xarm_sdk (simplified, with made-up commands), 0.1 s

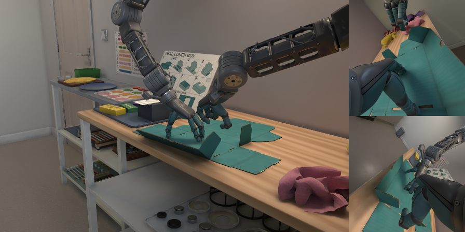R -70 -84 960, 37 -1 -93, 4 100 0, 28, tips 16 17 107, 16 77 107, 7 44 74, -10 40 66. L -34 97 875, 5 -1 -100, -40 92 -3, 96, tips 17 12 122, 21 -106 124, 4 -106 125, -13 -107 122. Base. Camera -777 -700 1250, 64 72 -27, 75 -66 0
right.set_servo_cartesian([-69.6, -84.0, 960.1, 180.0, 21.9, 177.9])
right.set_gripper_position(250)
right.move_thumb(15.7, 16.9, 107.0)
right.move_index(16.1, 76.6, 107.1)
right.move_middle(6.6, 43.6, 74.0)
right.move_ring(-9.9, 40.2, 65.6)
left.set_servo_cartesian([-34.3, 97.1, 874.9, -178.4, 2.8, -156.4])
left.set_gripper_position(850)
left.move_thumb(16.6, 11.7, 122.0)
left.move_index(21.1, -106.0, 124.1)
left.move_middle(4.1, -106.2, 125.2)
left.move_ring(-12.5, -106.9, 121.5)
base.move(0.0, 0.0, 0.0)

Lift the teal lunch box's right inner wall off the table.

right.set_servo_cartesian([-69.8, -85.6, 961.5, 180.1, 22.0, 177.9])
right.set_gripper_position(253)
right.move_thumb(16.1, 17.2, 107.1)
right.move_index(16.3, 76.8, 106.9)
right.move_middle(6.6, 43.7, 74.2)
right.move_ring(-9.9, 40.3, 65.0)
left.set_servo_cartesian([-33.3, 102.0, 856.4, -180.0, 2.9, -156.9])
left.move_thumb(18.2, 8.3, 122.9)
left.move_index(21.0, -106.0, 124.2)
left.move_middle(6.3, -105.5, 128.0)
base.move(0.0, -0.1, 0.0)
